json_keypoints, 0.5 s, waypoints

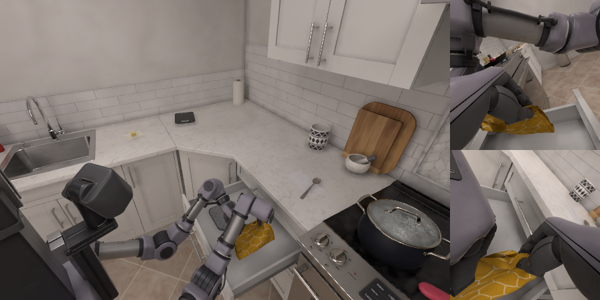R 706 -99 245, 0 0 -100, 90 44 0, 1, tips 15 35 125, 21 51 126, 5 51 125, -11 47 122, -28 49 109. L 579 -60 245, -12 -35 -93, -1 94 -35, 0, tips 13 -36 125, 21 -51 126, 5 -50 127, -11 -48 122, -28 -48 110. Base. Camera 145 -465 1052, 58 61 -53, 71 -70 -3
{"right": {"points": [706.0, -99.2, 365.3, 696.7, -103.4, 245.3, 715.4, -94.2, 245.4], "thumb": [15.4, 35.1, 124.8], "index": [20.7, 50.6, 125.6], "middle": [5.0, 51.1, 125.5], "ring": [-10.8, 47.2, 122.1], "little": [-28.4, 48.5, 109.4]}, "left": {"points": [593.0, -17.8, 356.6, 578.5, -50.4, 241.6, 578.6, -69.1, 248.6], "thumb": [13.0, -36.2, 125.4], "index": [20.7, -50.5, 125.7], "middle": [5.0, -49.9, 126.9], "ring": [-10.8, -47.8, 122.3], "little": [-28.3, -48.1, 109.7]}, "base": [0.0, 0.0, 0.000]}

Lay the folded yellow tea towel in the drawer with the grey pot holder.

{"right": {"points": [710.7, -80.8, 245.5, 701.2, -85.3, 125.6, 719.6, -77.3, 125.5], "thumb": [17.7, 56.9, 116.7], "index": [19.6, 38.7, 120.3], "middle": [5.0, 44.7, 122.3], "ring": [-10.3, 47.0, 122.0]}, "left": {"points": [598.8, -22.1, 245.9, 586.1, -29.5, 126.4, 582.8, -48.9, 129.7], "thumb": [17.5, -61.4, 115.6], "index": [19.7, -37.5, 120.7], "middle": [5.0, -41.0, 122.5], "ring": [-11.2, -47.2, 122.0], "little": [-28.5, -48.0, 109.7]}, "base": [0.1, 0.2, 0.000]}
